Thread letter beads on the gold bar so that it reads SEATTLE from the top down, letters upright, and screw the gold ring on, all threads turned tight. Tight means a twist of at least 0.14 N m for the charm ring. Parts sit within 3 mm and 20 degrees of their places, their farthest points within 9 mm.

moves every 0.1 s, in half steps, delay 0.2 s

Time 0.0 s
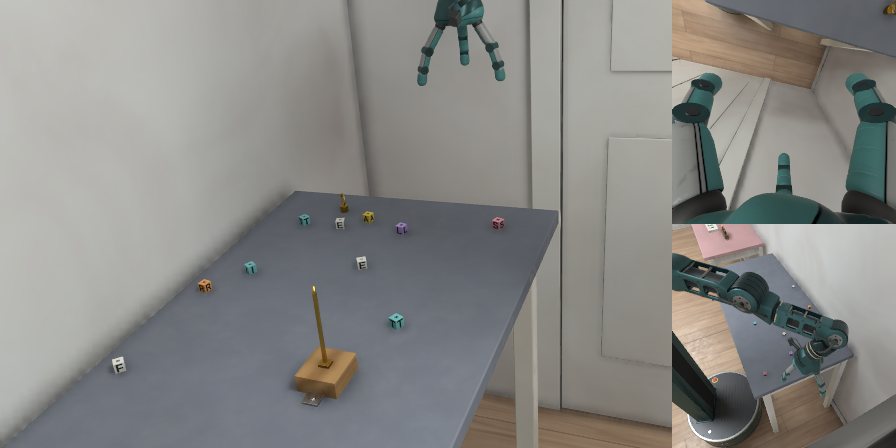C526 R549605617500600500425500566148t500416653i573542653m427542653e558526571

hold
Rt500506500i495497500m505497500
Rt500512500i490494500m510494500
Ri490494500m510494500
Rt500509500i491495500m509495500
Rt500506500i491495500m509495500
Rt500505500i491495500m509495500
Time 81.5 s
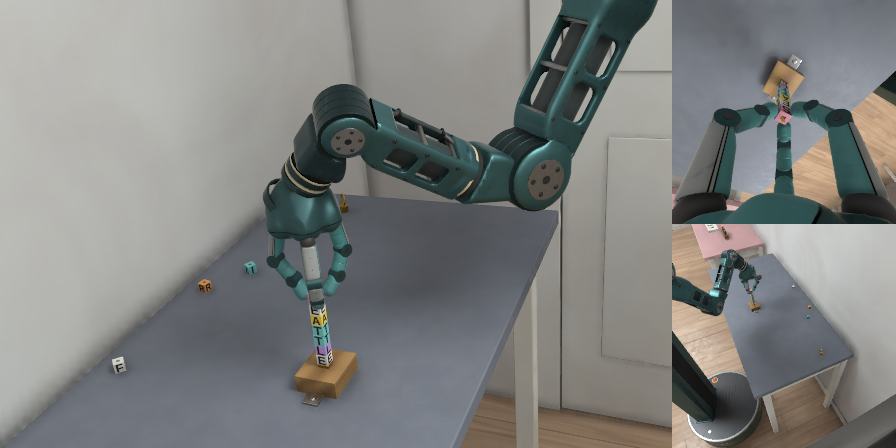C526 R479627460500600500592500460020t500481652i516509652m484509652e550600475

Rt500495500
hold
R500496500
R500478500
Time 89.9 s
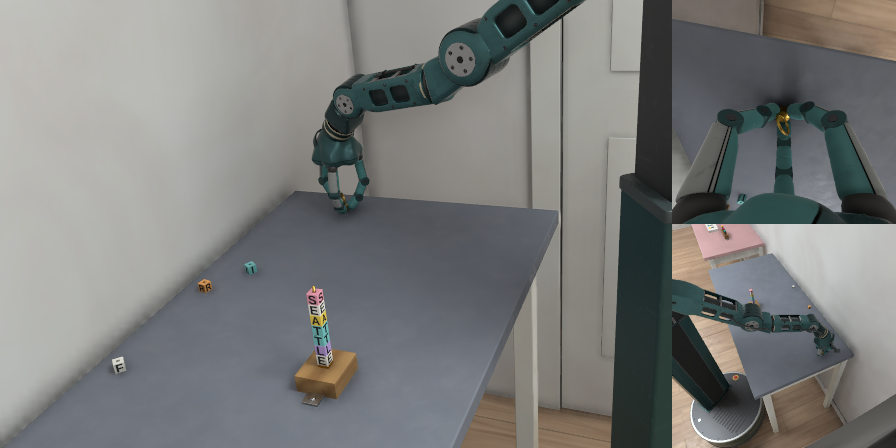C526 R484658596500600500570500429011t500485652i512507652m488507652e545578545

R500456500e502460501
R500448500e506466496
R500448500e506468496
R501458498e503464499
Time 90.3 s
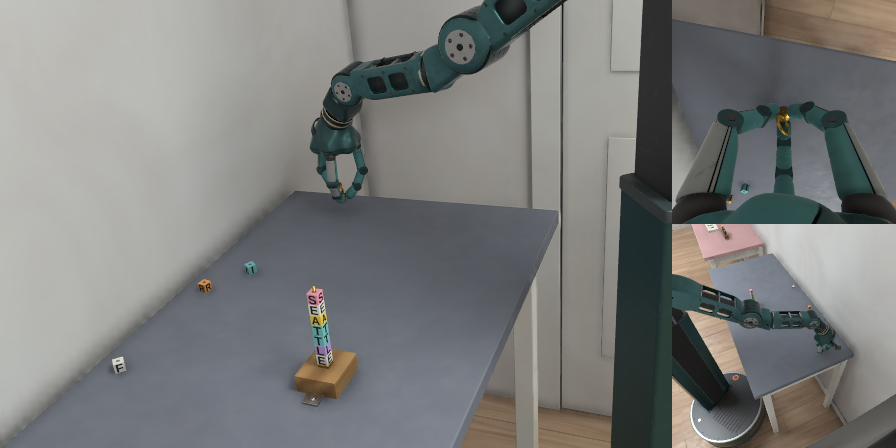C526 R484650596500600500570500429011t500485652i512507652m488507652e546572545

R503460499e503460499
R503460499e500456500
R500458500e499454502
R500458500e499456502
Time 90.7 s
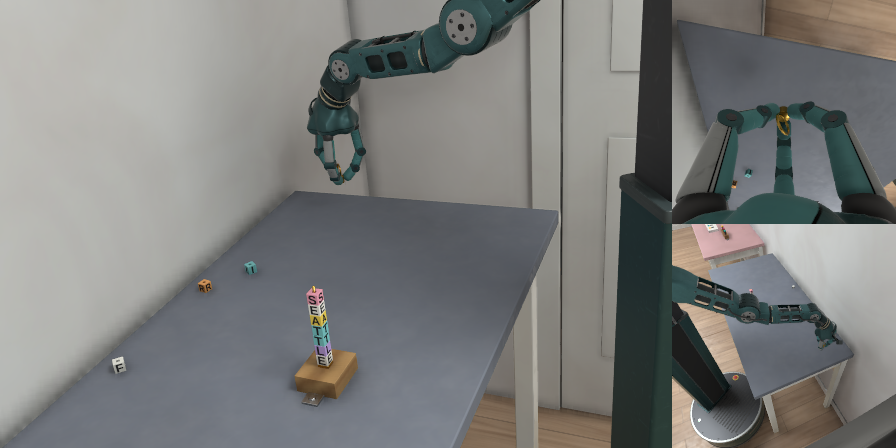C526 R484641596500600500570500429011t500485652i512507652m488507652e546563544

R500456500e500458500
R500458500e500458500
R500464500e499456502
R500474500e493450506
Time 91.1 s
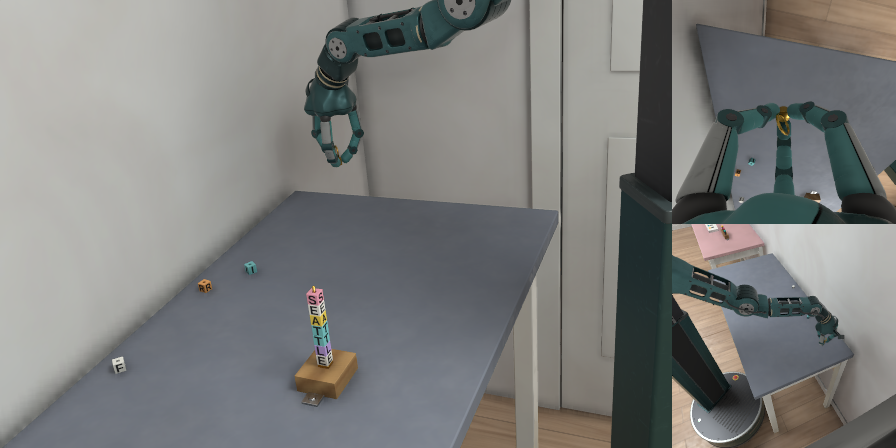C526 R484631596500600500570500429011t500485652i512507652m488507652e546554544

R500486500e496468505
R500496500
hold
hold
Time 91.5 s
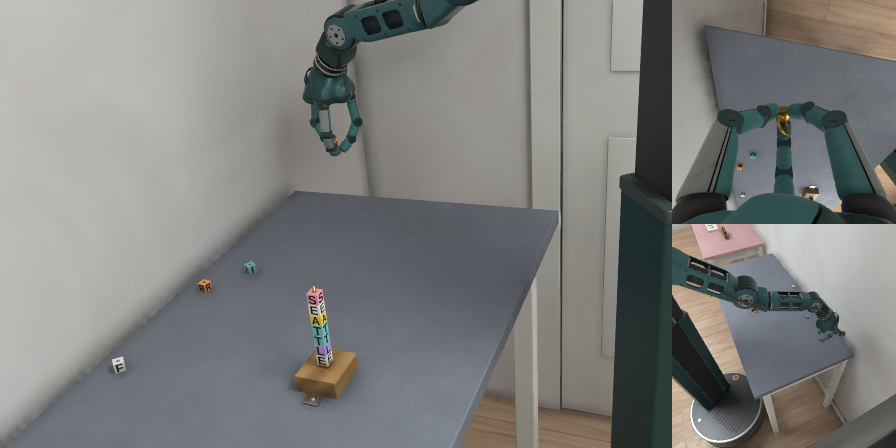C526 R484629596500600500570500429011t500485652i512507652m488507652e545547545

hold
R499496482
R499492461
R500488431
R499484409
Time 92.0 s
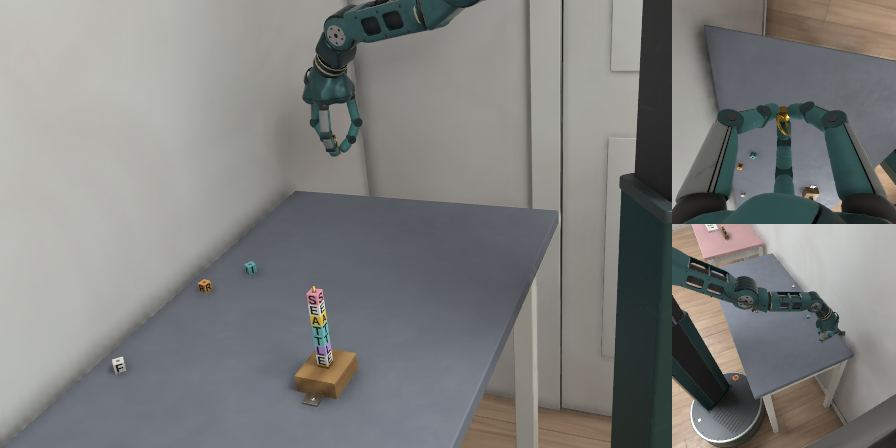C526 R484628593500600500570500429011t500485652i512507652m488507652e547552541

R498484389
R498482380
R498482378
R498482378
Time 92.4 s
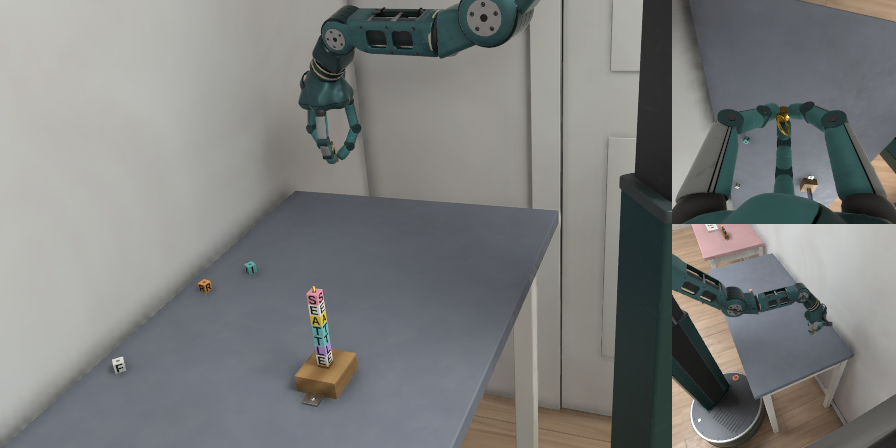C526 R483624570500600501570500429011t500485652i512507652m488507652e554565526

R496482377498496499500
R497482376498492499500
R497482376500480500500
R497482376500466500500
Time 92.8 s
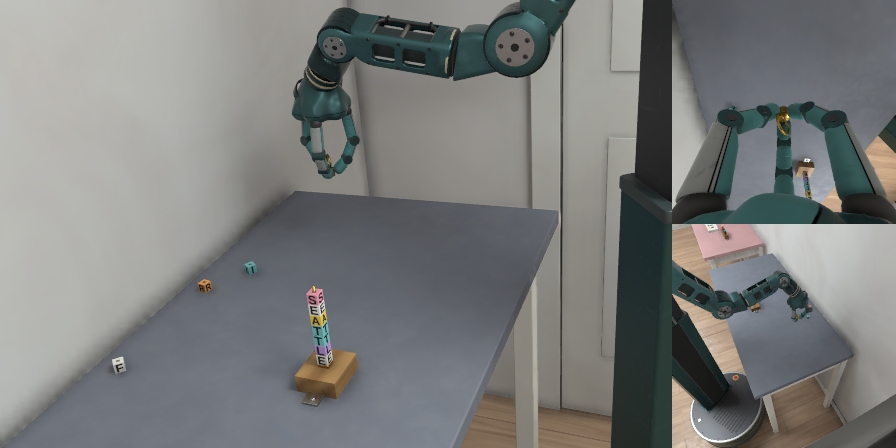C526 R482621547500600500571500430011t500485652i512507652m488507652e558570514

R496482377498458499500
R496482377498456499500i495496497m505496497
R498482378498456499500
R498482378498456499500
